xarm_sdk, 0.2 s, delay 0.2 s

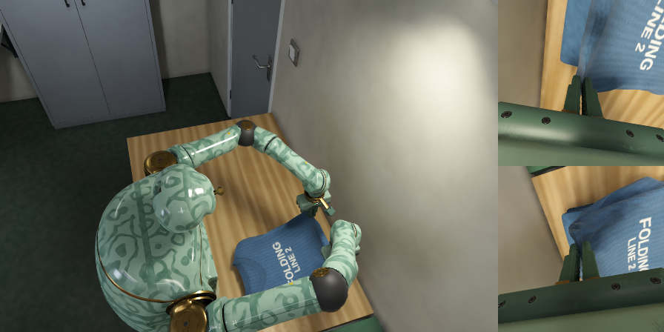R 540 -102 228, 12 0 -99, -99 0 -12, 6. L 540 103 225, 12 -1 -99, -99 -2 -12, 5. Base. Camera 37 -512 1381, 23 59 -77, 95 -30 5
right.set_servo_cartesian([539.9, -102.1, 227.8, -173.0, 0.0, -90.1])
right.set_gripper_position(45)
left.set_servo_cartesian([539.6, 103.5, 225.0, -173.2, -0.5, -89.0])
left.set_gripper_position(38)
base.move(0.0, 0.0, 0.0)

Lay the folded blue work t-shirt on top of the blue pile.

right.set_servo_cartesian([563.4, -103.4, 200.2, -170.8, 0.1, -90.5])
right.set_gripper_position(31)
left.set_servo_cartesian([562.9, 104.0, 198.1, -170.8, -0.2, -89.1])
left.set_gripper_position(0)
base.move(0.3, 0.0, 0.0)
